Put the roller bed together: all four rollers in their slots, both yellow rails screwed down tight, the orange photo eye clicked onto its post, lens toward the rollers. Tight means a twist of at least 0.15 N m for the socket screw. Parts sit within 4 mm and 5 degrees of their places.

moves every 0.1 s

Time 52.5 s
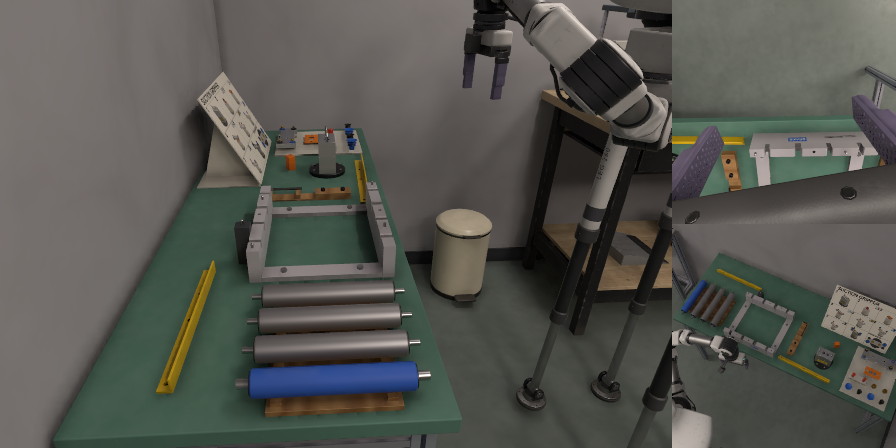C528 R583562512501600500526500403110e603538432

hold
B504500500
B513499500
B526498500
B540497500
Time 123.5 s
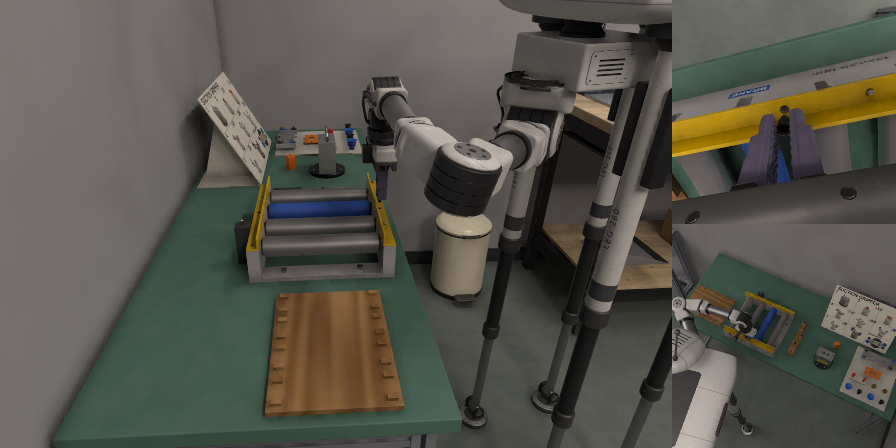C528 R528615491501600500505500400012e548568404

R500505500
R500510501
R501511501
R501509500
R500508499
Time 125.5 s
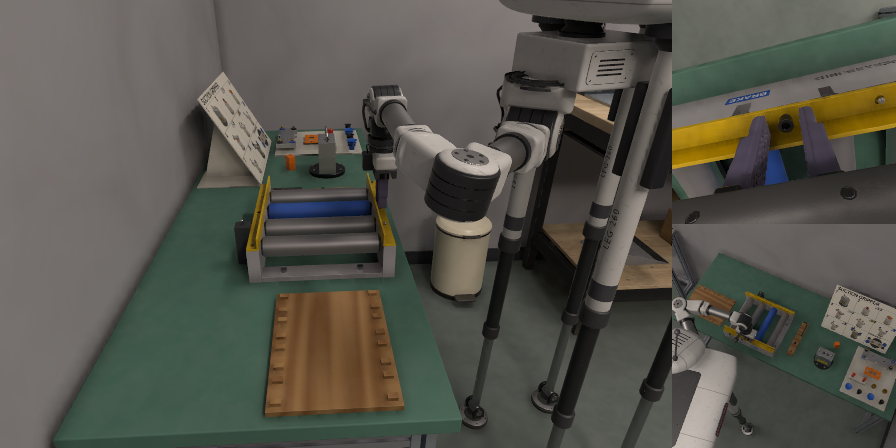C528 R528618491500600500505500400027e548569404

R492474514500492500500
R484481528500484500500
R476493541500477500500
R471503550500472500500
R470507553500470500500
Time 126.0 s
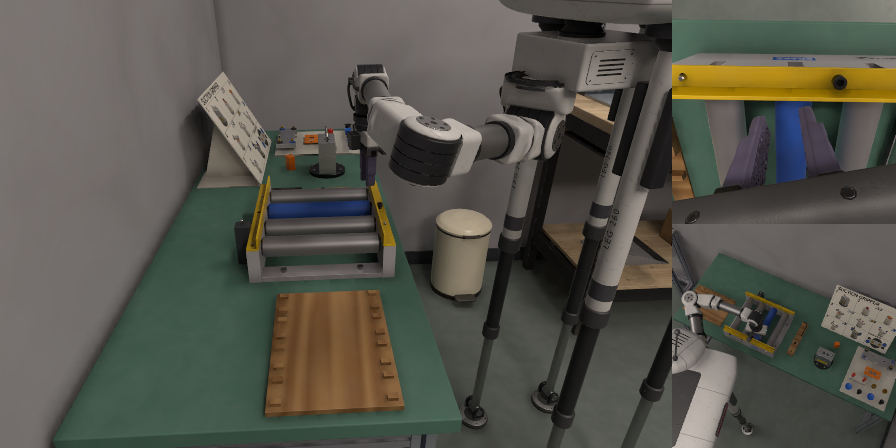C528 R519611506501600500534500406027e534560418

R470507553501470500500
R470507553501470501500
R469507553501470501500
R469507553500470501500
R469507552501470500500
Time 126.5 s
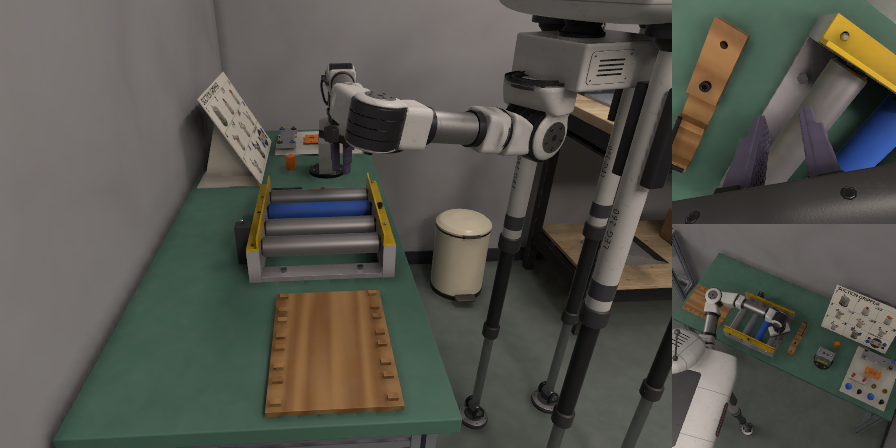C528 R504615532501600500577499436027e518557444

R471507550501471500500
R475506542501475501500
R482504531500482501500
R489503518500490501500
hold
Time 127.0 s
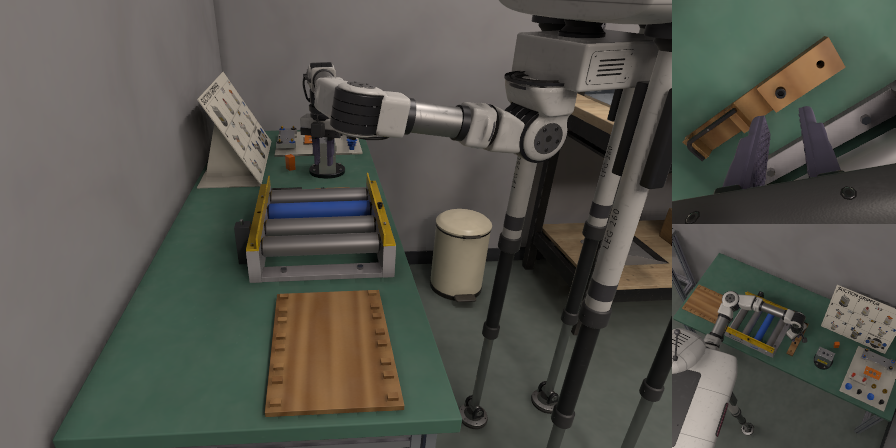C528 R493617551501600499595499468027e512557463

hold
hold
hold
R500504500500500500497
R500510500
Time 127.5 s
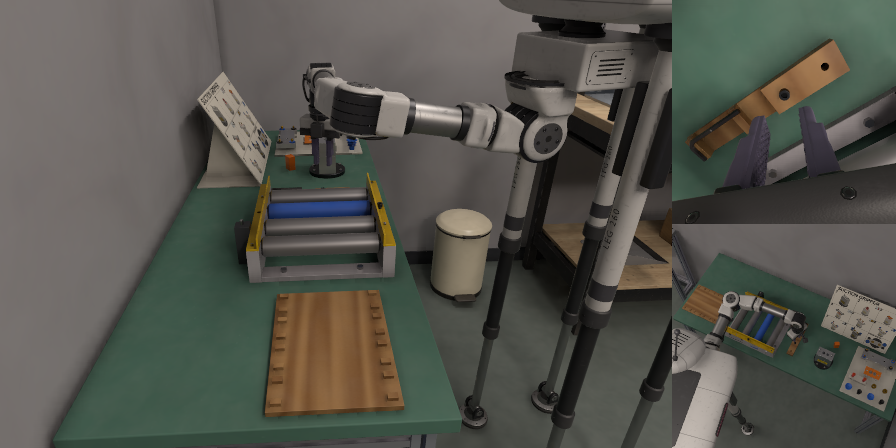C528 R493618551500600500595500468027e512557463

R500521500
R499530499
R499535499
R499535499e498521499
R500527500
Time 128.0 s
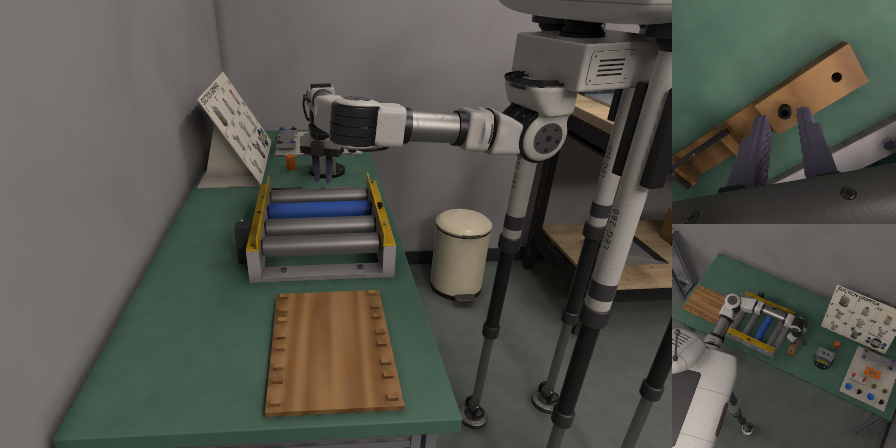C528 R493632551500600500595499468024e511565463

R500518500
hold
hold
R500500500
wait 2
R500500500500500500477
hold
